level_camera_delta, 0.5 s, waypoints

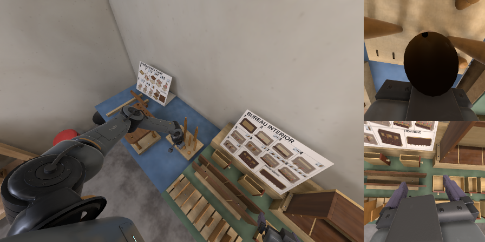R 352 611 -75, 45 80 39, 81 -18 -56, 94. L -20 949 378, 6 100 6, 70 0 -72, 12. Base. Head 46 57. Camera 997, 0 84 54, 100 0 0

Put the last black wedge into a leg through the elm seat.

L499470499500500500492 B500500500 E500500
